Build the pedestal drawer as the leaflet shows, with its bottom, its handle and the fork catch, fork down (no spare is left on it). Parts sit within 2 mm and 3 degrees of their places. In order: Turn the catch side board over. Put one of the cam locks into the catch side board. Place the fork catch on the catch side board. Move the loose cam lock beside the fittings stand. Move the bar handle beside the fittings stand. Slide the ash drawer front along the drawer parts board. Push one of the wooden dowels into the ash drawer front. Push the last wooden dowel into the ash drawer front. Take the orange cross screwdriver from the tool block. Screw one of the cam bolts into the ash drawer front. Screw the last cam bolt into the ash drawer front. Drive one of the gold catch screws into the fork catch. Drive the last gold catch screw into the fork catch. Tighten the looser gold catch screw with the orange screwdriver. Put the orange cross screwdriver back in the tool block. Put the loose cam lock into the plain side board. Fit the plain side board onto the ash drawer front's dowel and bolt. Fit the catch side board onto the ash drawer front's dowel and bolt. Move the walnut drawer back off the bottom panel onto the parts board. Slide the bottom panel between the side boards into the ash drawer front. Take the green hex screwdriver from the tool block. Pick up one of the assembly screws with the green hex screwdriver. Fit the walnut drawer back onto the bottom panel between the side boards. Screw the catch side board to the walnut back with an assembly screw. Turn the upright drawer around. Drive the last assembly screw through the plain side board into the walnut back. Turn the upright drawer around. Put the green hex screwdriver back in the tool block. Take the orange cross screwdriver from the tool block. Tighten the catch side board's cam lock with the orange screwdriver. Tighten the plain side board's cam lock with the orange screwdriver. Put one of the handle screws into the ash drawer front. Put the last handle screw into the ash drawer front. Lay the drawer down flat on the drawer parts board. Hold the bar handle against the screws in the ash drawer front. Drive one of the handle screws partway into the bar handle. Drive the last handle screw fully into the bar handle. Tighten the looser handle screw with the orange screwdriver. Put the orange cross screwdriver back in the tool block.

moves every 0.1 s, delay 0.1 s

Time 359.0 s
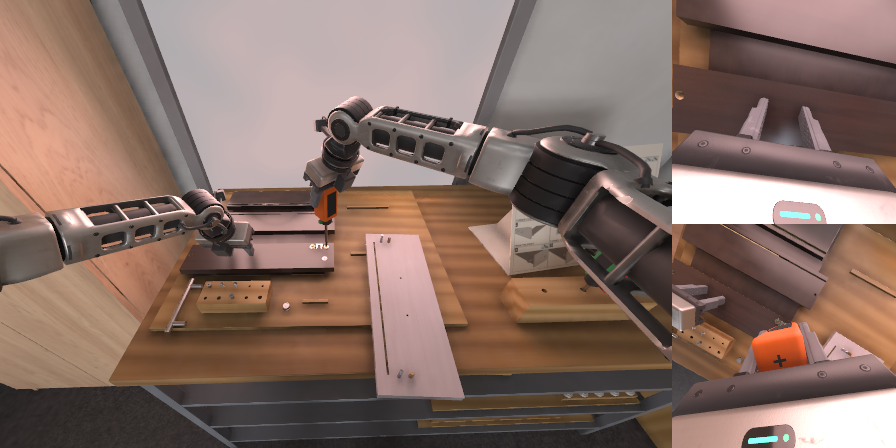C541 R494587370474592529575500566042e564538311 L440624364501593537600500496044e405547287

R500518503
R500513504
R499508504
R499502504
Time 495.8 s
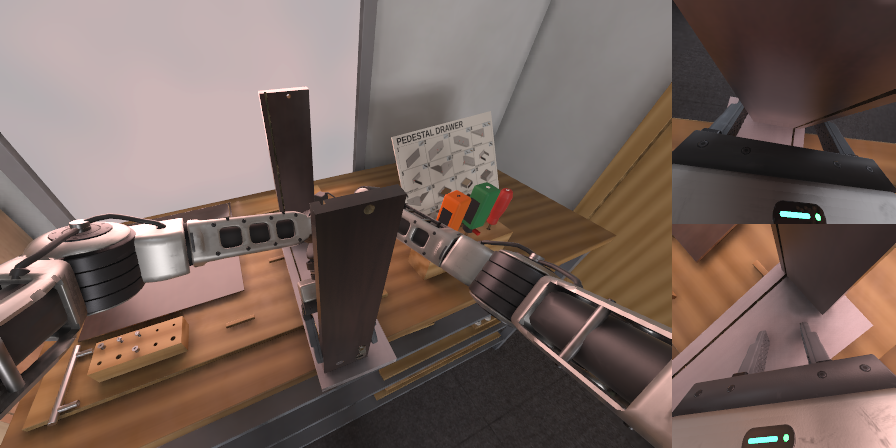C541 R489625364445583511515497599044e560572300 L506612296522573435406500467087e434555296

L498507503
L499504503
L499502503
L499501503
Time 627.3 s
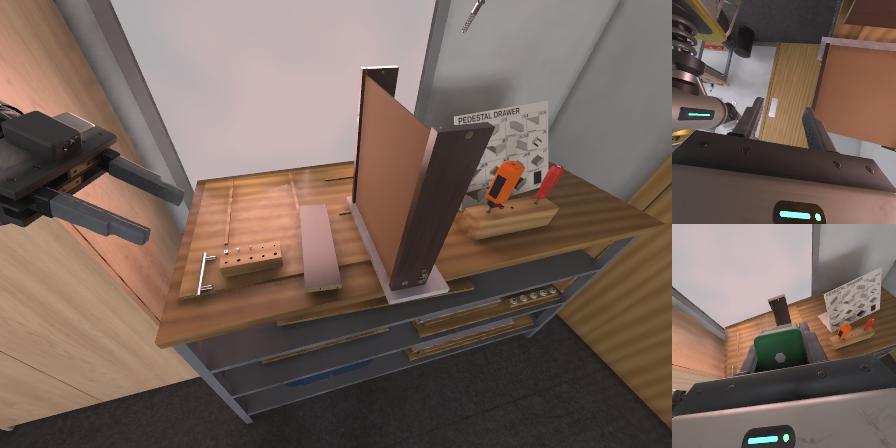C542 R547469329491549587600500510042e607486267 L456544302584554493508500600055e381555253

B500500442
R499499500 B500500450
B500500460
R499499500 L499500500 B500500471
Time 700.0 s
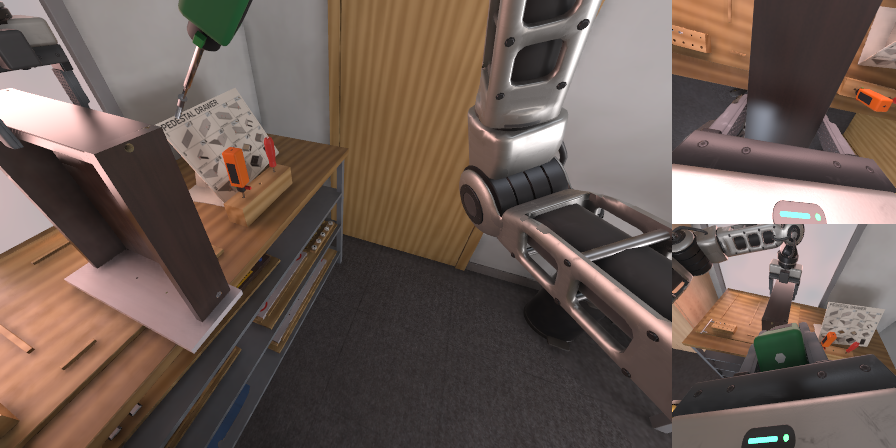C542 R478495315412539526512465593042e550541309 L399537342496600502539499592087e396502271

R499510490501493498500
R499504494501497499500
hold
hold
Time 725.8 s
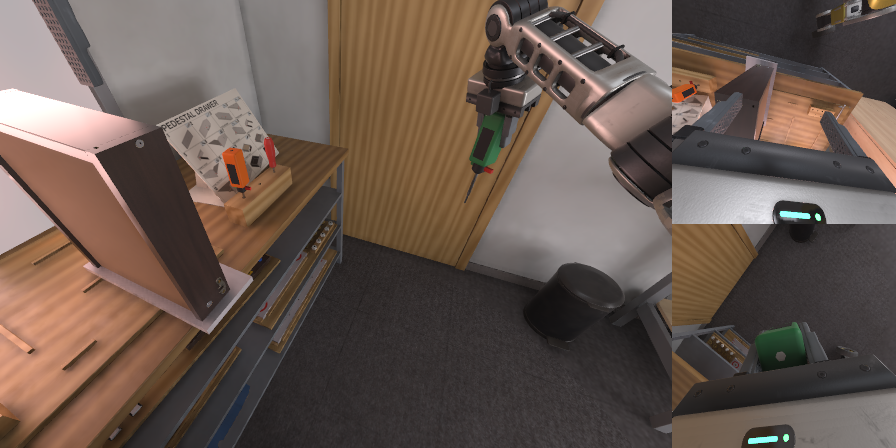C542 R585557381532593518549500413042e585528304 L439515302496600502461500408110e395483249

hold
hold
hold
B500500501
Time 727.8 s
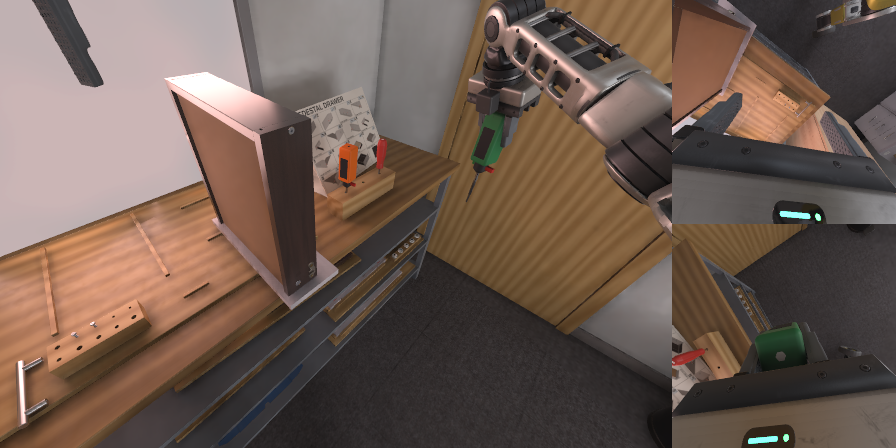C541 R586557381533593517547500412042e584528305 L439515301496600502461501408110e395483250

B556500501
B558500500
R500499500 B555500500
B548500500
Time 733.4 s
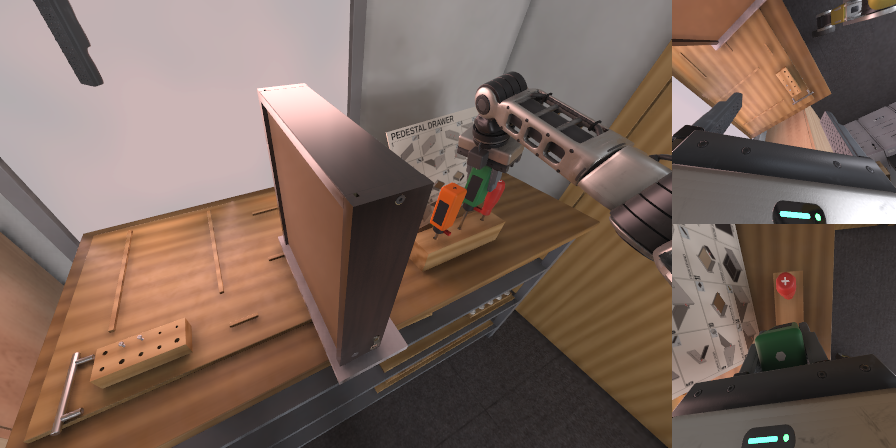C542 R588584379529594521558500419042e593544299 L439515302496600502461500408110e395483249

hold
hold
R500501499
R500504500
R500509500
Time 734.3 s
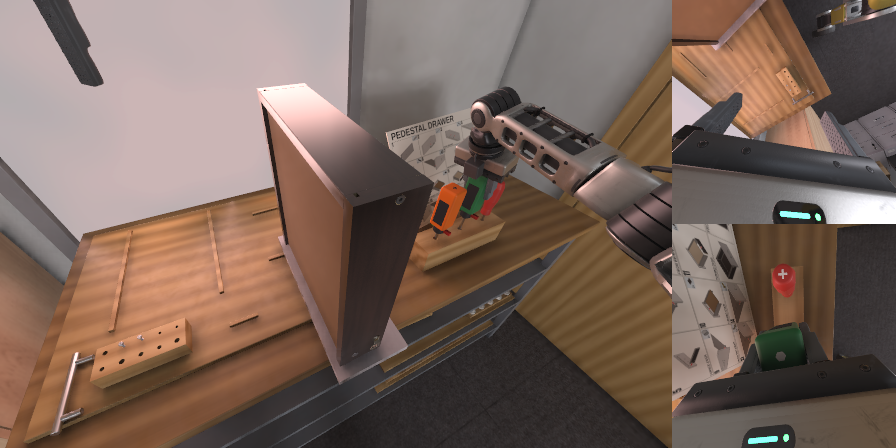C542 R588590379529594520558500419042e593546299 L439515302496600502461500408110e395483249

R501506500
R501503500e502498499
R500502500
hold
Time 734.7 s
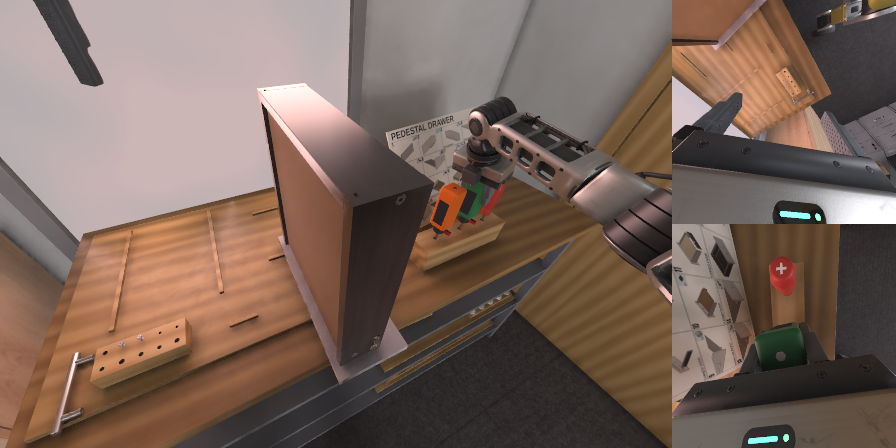C542 R588593379528594520558500419042e593547299 L439515302496600502461500408110e395483249

R500500500501500500526
hold
hold
hold
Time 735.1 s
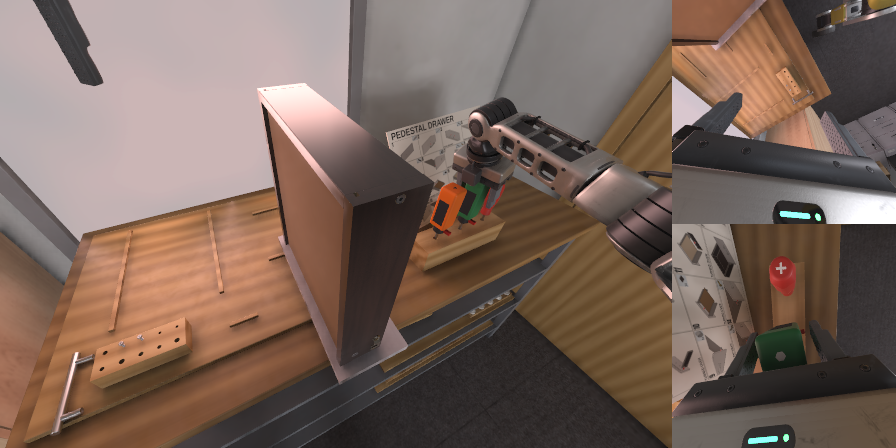C542 R588593379528594521558501419068e593547299 L439515302496600502461500408110e395483250

R500500500
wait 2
R500495500
R500488500
R500478500
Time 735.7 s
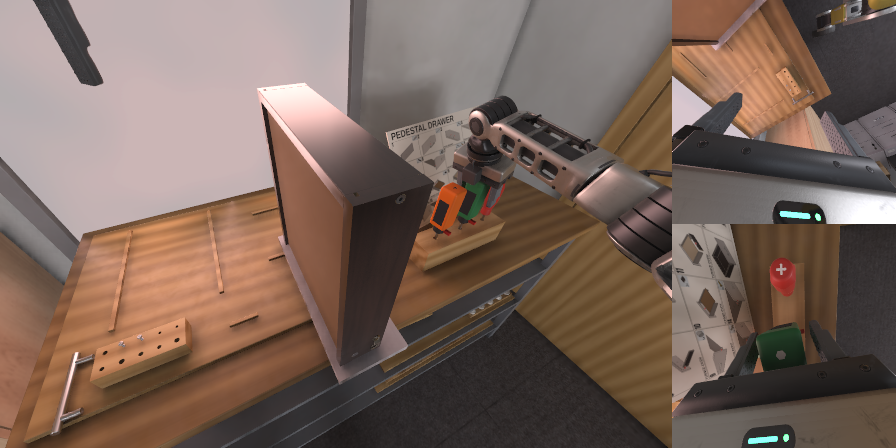C542 R588591379528594521558501419068e593546299 L439515302496600502461500408110e395483249

R500469500
R498464499
R495463497500500499500
R489466494500500498500
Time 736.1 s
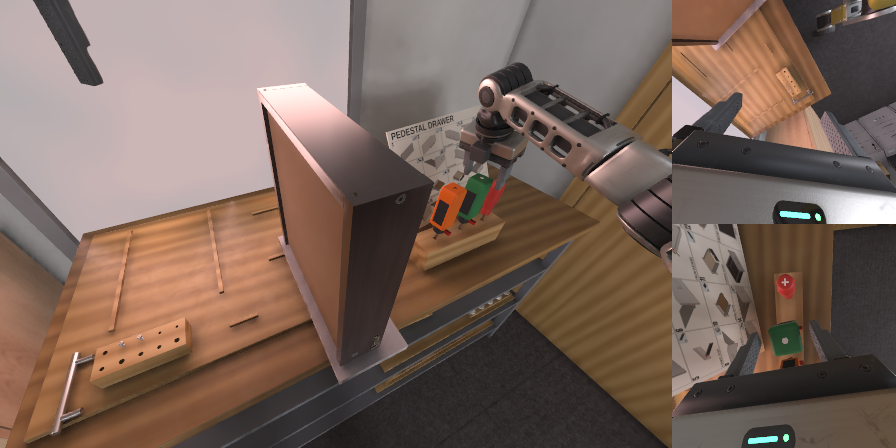C542 R587578379528594521558501419068e593542300 L439515302496600502461500408110e395483250

R482472491501500498500
R474484488502500498500
R470497485502500497509e500501500
R472510486501500497500
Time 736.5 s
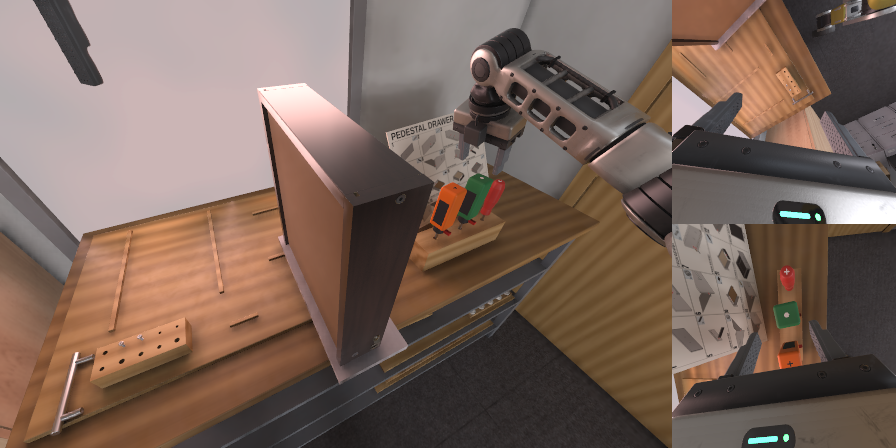C542 R578568374531592523558501419073e593539300 L439515302496600502461500408110e395483250

R477518489501500498500
R485519493
R492515496500500499500
R497508498
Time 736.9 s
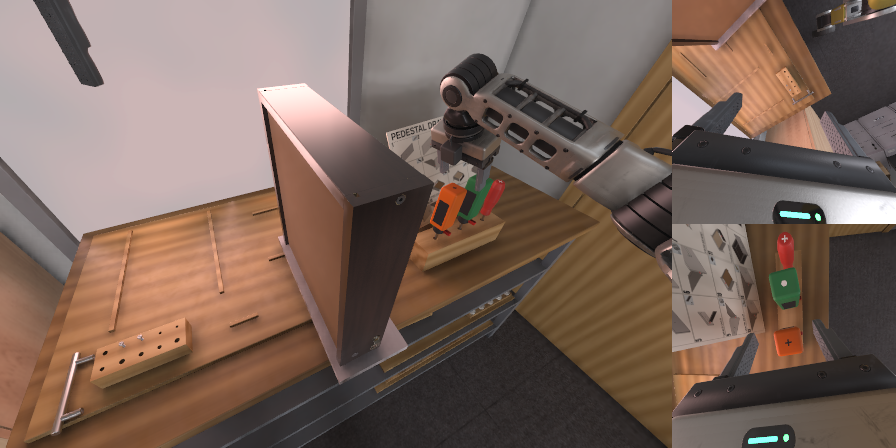C542 R569575370535591525558500419077e592543300 L439515302496600502461500408110e395483250

hold
hold
R500504500
R500511500
R500520500500501500500
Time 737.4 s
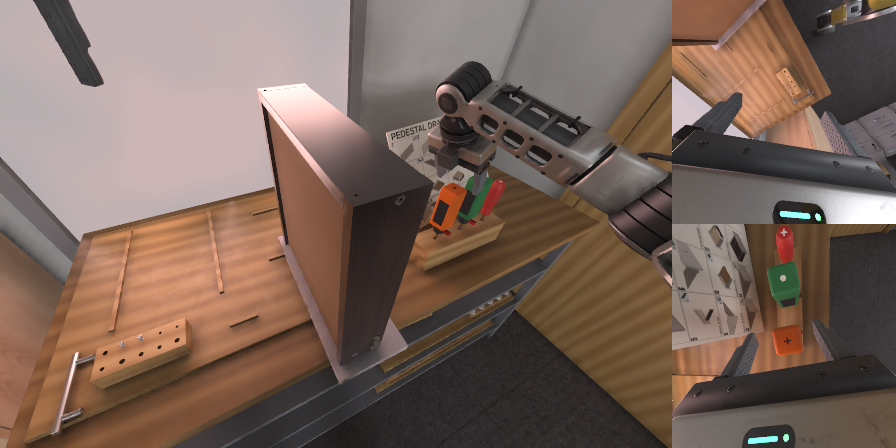C542 R569577370535590525558500419077e592544300 L439515302496600502461500408110e395483250

R500527500
R500528500
R501525500
R500520500
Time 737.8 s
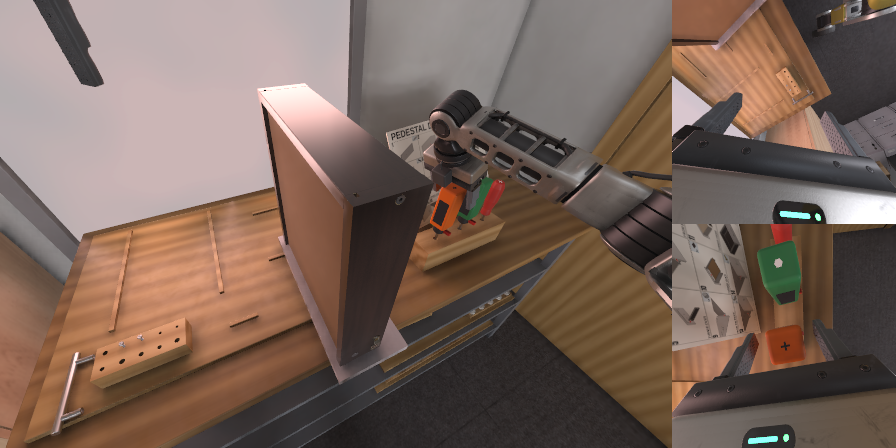C542 R569588370535590524558500418077e592550298 L439515302496600502461500408110e395483249

R500515500
R500510500
R500505500
hold
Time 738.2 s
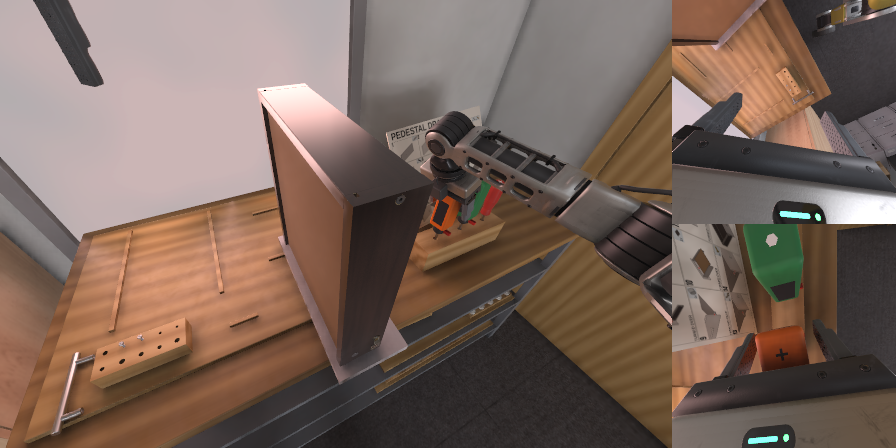C542 R569594370535590524558500418077e592552298 L439515302496600502461500408110e395483250

hold
R500500500500500500460
R500500500500500500460
R500500500500501500460
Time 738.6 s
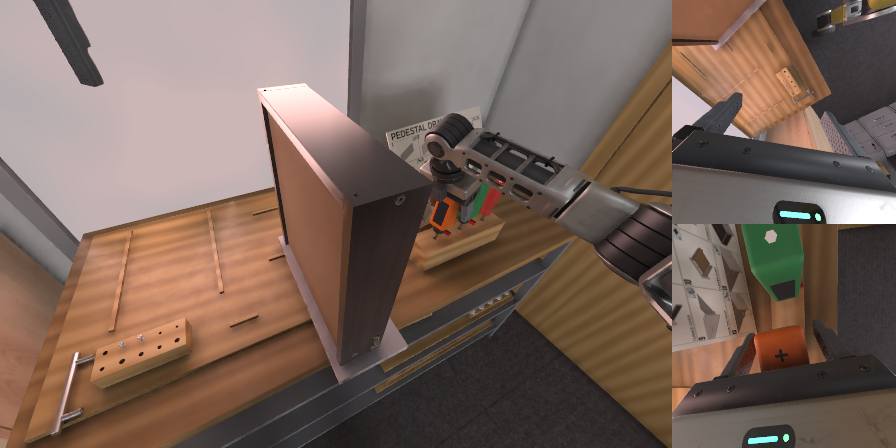C542 R569595370535590524558500418068e592552298 L439515302496600502461500408110e395483250

R500500500500500500460
R500500500500500500490
R500500500500500500490
R500500500500500500490
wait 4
R500495499
R500488499
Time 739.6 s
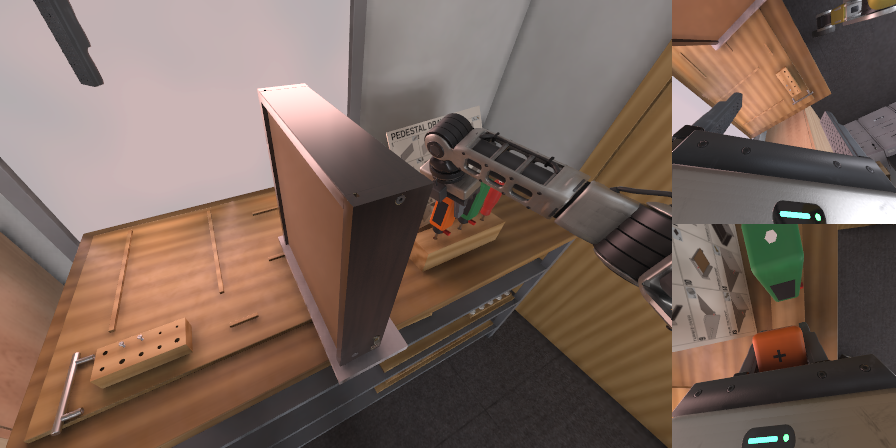C542 R569595370535590524557500418042e592552298 L439515302496600502461500408110e395483250

R500477500
R500468500e501484504
R500463500
R500462499
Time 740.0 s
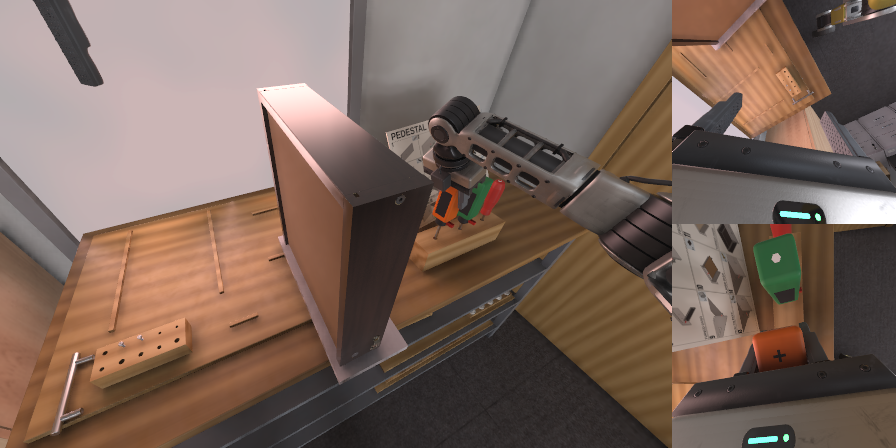C542 R569584369535590524557500418042e592546299 L439515302496600502461500408110e395483249

R501461497500499500500
R505461494500497500500
R513468485500492500500e521486489
R521477475500487500500e537484477
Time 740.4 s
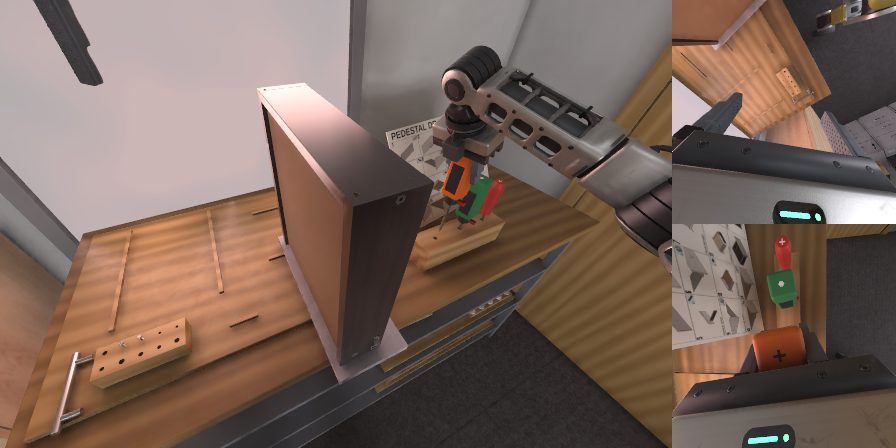C542 R570569368534590525559500419042e593541300 L439515302496600502461500408110e395483249

R528484468500484500500e544490467
R530488464500483500500e543496461
R530490463499482500500e541495456
R530490463499482500500
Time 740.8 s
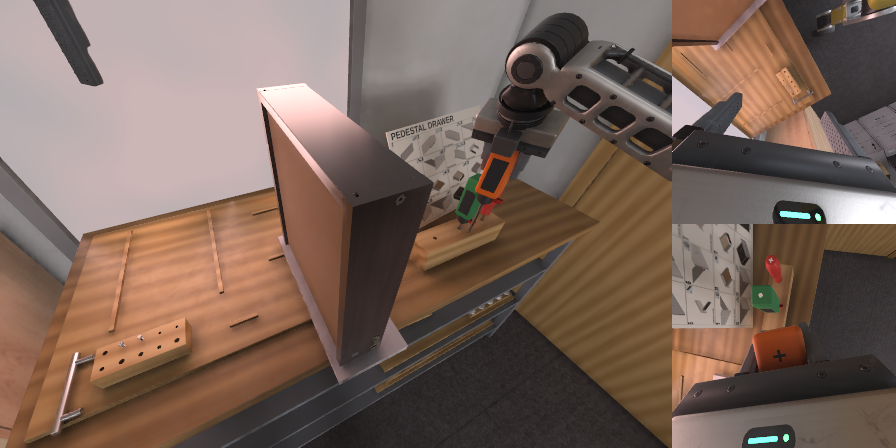C542 R581562355528590533576500435042e611537287 L439515302496600502461500408110e395483249

R530489464500482500500
R527490467500483500500
R520492474500487500500
R513495483499492500500
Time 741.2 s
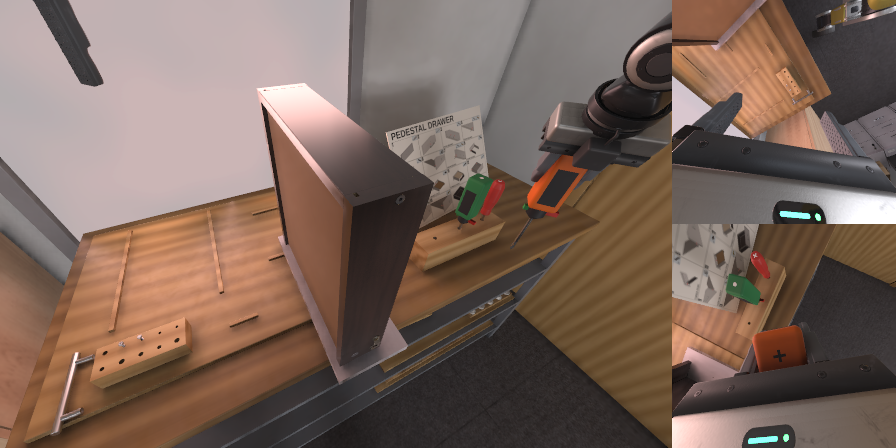C542 R594557340518590539591500458042e625533265 L439515302496600502461500408110e395483250

R506498492499496500500
R502499498
R500499500
hold
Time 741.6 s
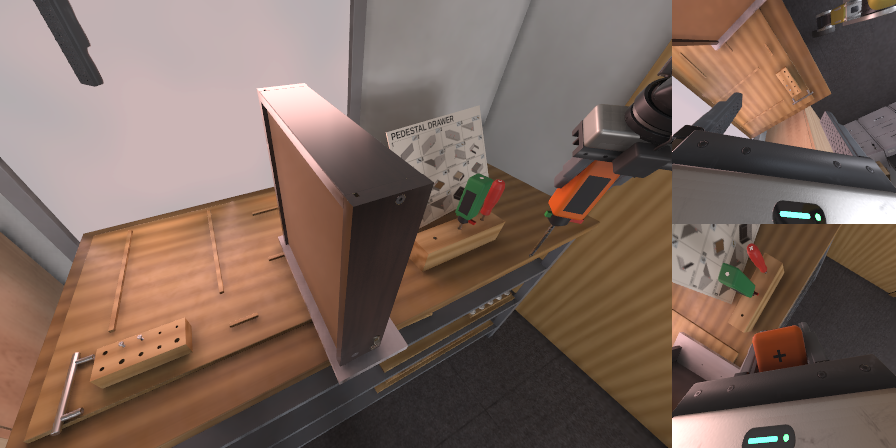C542 R598556335515591540594500465042e628532258 L439515302496600502461500408110e395483249

B500500499
B500500490
B500500475
R501499499 L501500500 B500500458
R502499499 B500500445
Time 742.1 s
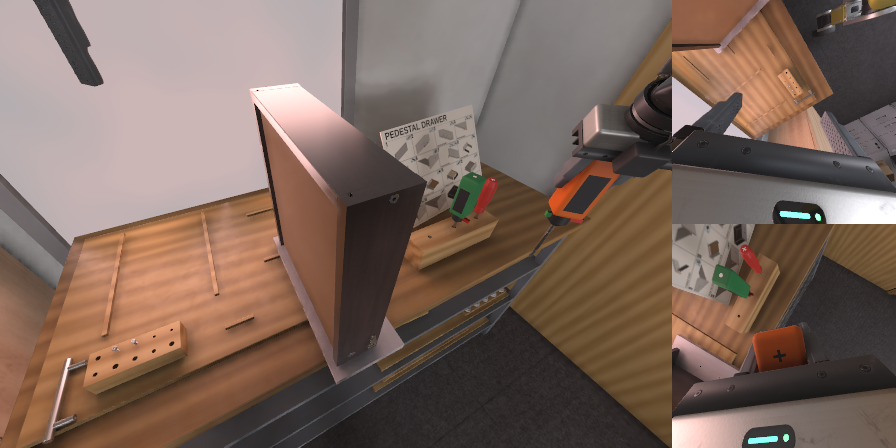C542 R598556335515591540594500465042e628532258 L439515302496600502461500408110e395483249

B500500437
R501499499 B500500436
L500500500 B500500441
B500500451
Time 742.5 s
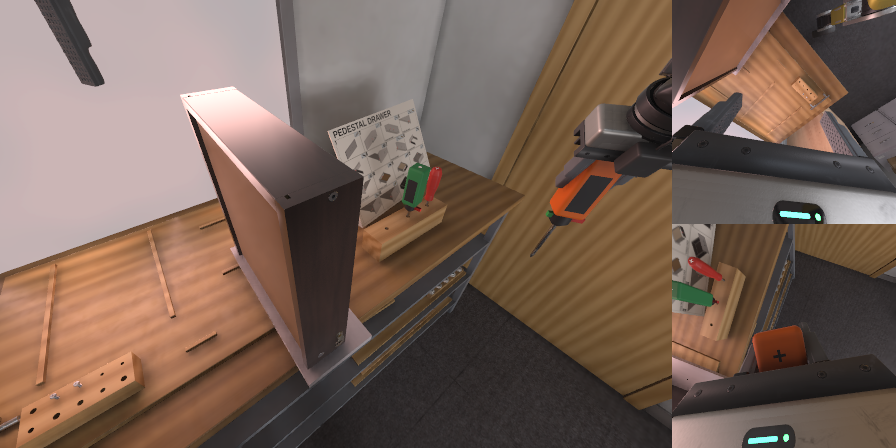C542 R598556335515591540594500465042e629532255 L439515302496600502461500408110e396483252

R499499500 B500500465
R498499500 B500500483
B495500496
R498499501 L498500499 B483500501
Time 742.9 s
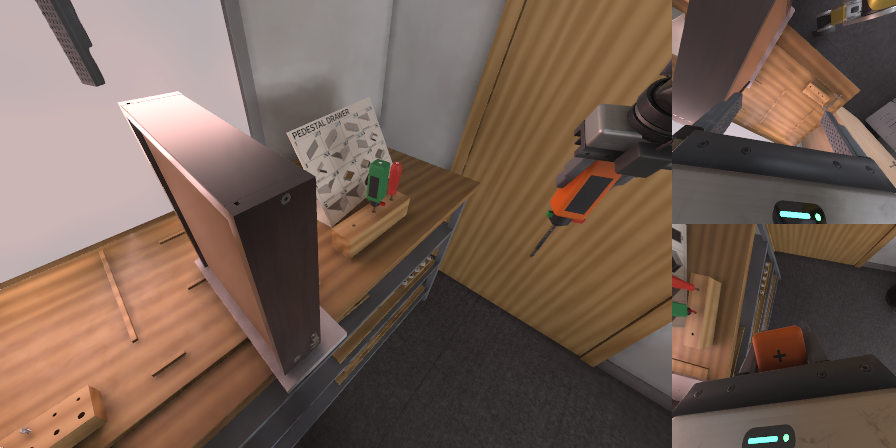C542 R598556335515591540594500465042e628532257 L439515302496600502461500408110e395483249

R499498499 B468500501
B455500500
R500497496501500500500 B447500500
B443500499
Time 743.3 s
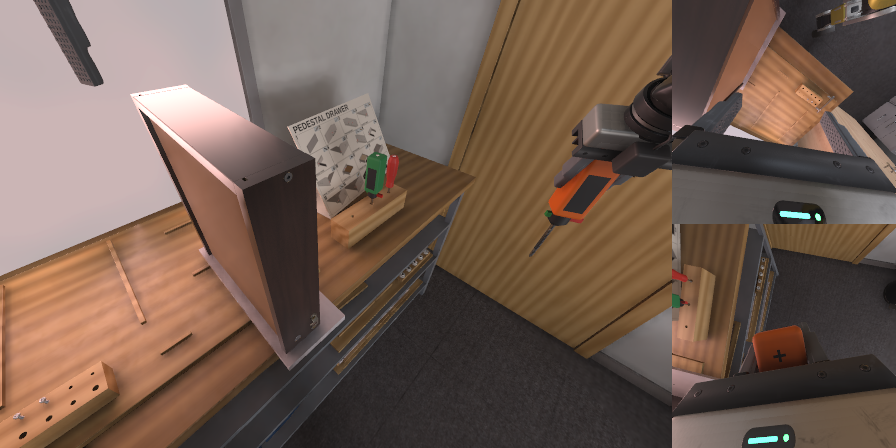C542 R598556335515591539594500465042e628532258 L439515302496600502461500408110e395483249

R500499500 B443500499
B448500500
B457500500
B469500500
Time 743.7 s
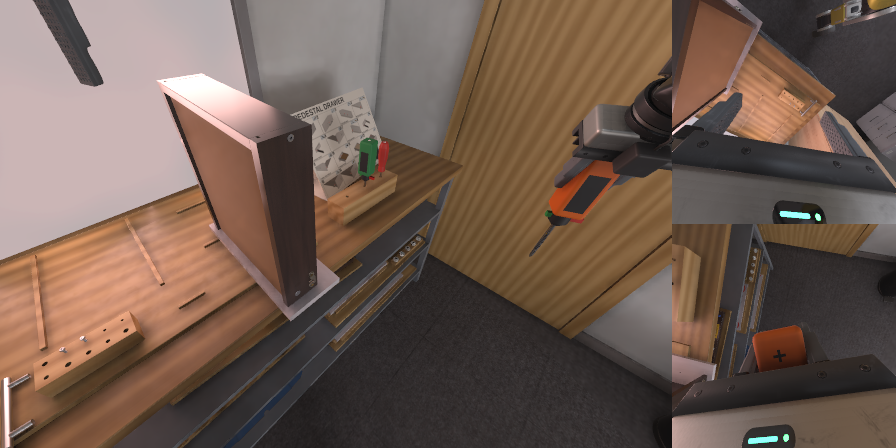C542 R598556336515590540594500465042e628532258 L439515302496600502461500408110e395483250

B484500500
B496500496
B501500484
B502500469
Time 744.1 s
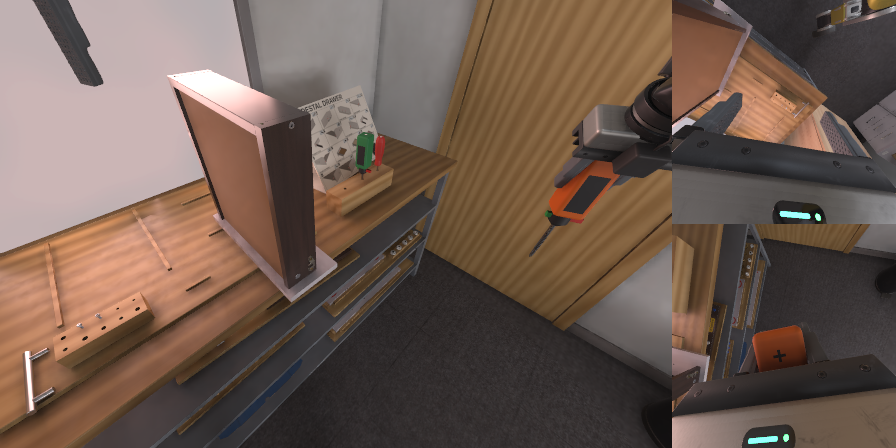C542 R598556335515590540594500465042e628532258 L439515302496600502461501408110e395483250

R502499498 B501500454
L502499499 B499500443
R501499499 B499500435
L501500500 B499500432
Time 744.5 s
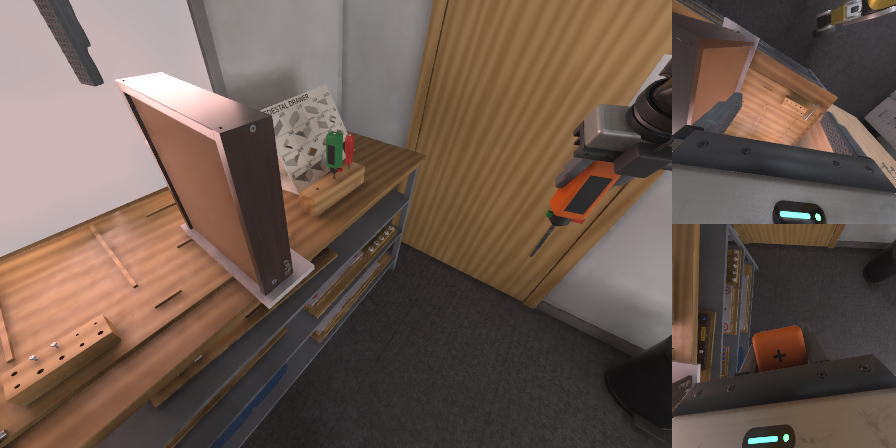C542 R598556335515590540594500465042e628532258 L439515302496600502461500408110e395483249

B500500433
B500500438
L499500500 B500500447
B500500460
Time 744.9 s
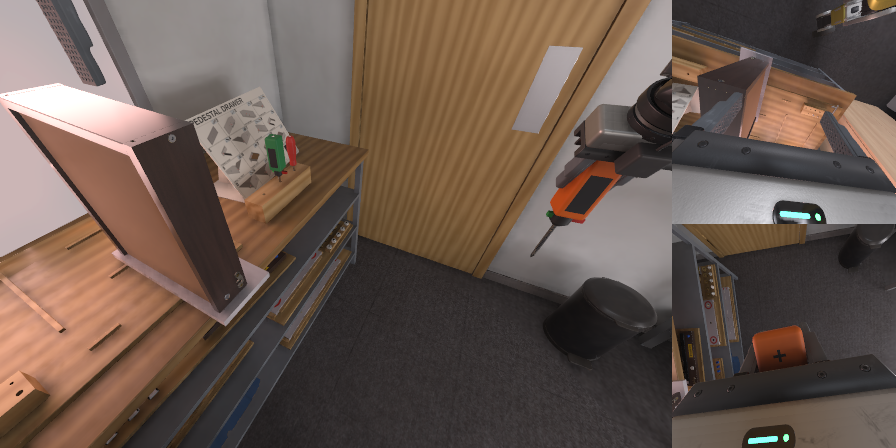C542 R598556335515590540594500465042e628532257 L439515302496600502461500408110e395483250

B500500476
R498499500 L498500499 B500500491
R497499501
hold
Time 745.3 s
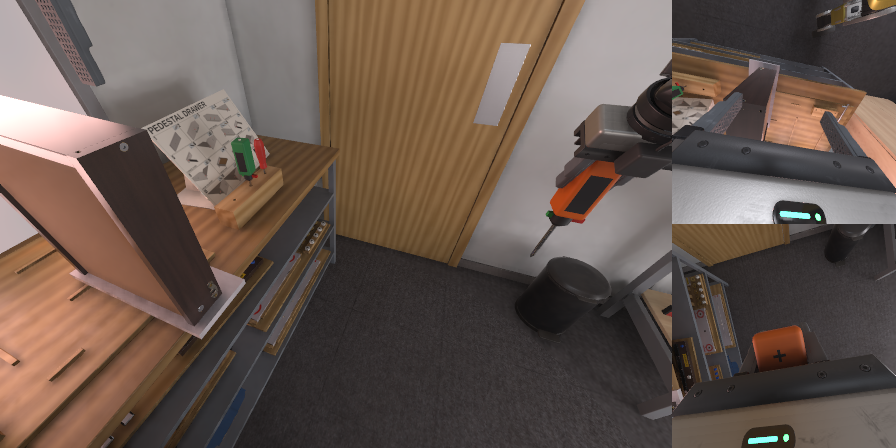C542 R598556335515590540594500465042e628532258 L439515302496600502461500408110e395483250

hold
hold
hold
hold
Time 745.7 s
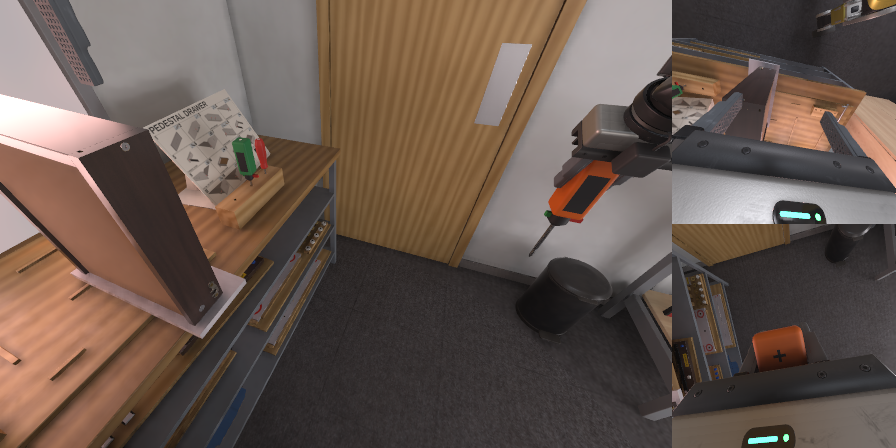C542 R597556336515590540594500465042e628532258 L439515302496600502461500408110e395483250

L498499507
L496498517500500499500
L493498529500500498500
L490497540500500497500
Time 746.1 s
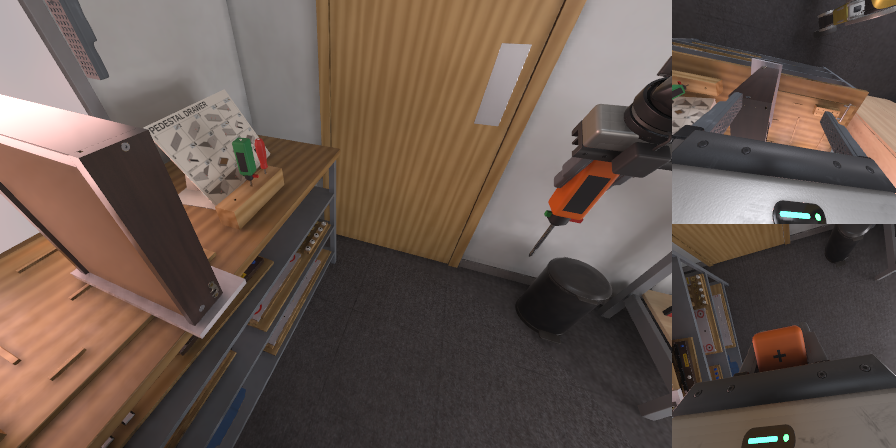C542 R597556336515590540594500465042e628532258 L438514307497600502461501408110e396483252

L489497545500500497500
L488497546501500498500
L485498543501500499500
L480500538
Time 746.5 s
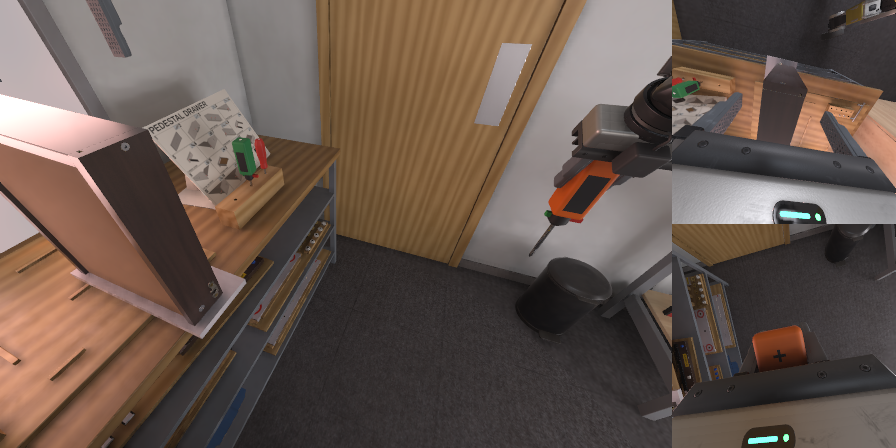C542 R597556335515590540594500465042e628532258 L433513326501600502461502408110e403484263

L470506527
L460511516501499501500
L454513509
L453515506500499502500e490508498
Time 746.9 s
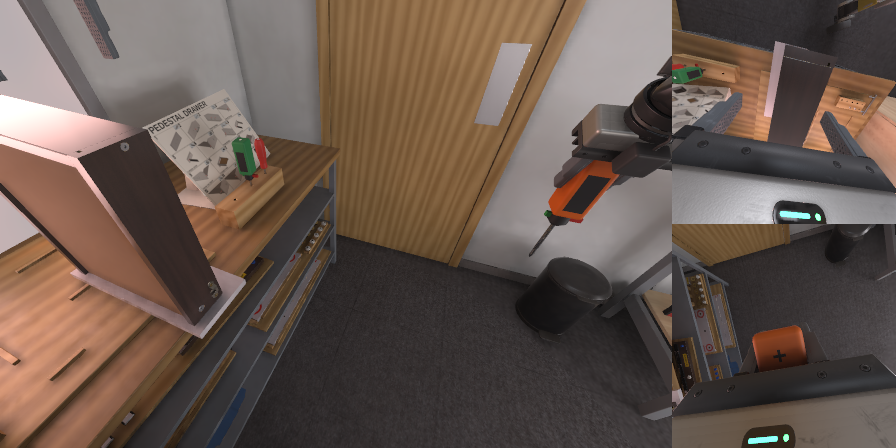C542 R598556336515590540594500465042e628532258 L416517337501600502462502408110e405489270

L455516505500499503500
L458514504500499503500
L467511503
L478507502500500502500
